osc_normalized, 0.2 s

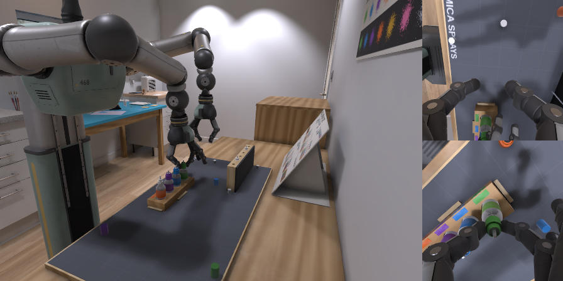R 420 73 104, 4 6 -100, 57 82 7, 13, tips 0 -15 144, 23 78 145, 0 16 145, -23 77 145. L 425 259 153, 0 -1 -100, 100 -1 0, 30, tips 0 25 145, 23 -102 129, 0 -23 146, -23 -100 132. Base. Camera 815 -634 440, -36 89 -29, 92 38 2

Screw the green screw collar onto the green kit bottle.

[-0.005, -0.004, 0.007, -0.004, 0.014, -0.322, 1.00, 0.000, 0.000, 0.000, 0.000, 0.000, 0.000, 0.000, 0.000, 0.000, 0.000, 0.000, 0.000, 0.000, 0.000, 0.000, 0.000, 0.000, 0.000, 0.52, 0.000, 0.000, 0.000, 0.000, 0.000, 0.000, 0.000, 0.000, 0.000, 0.000, 0.000, 0.000, 0.000, 0.000, 0.000]
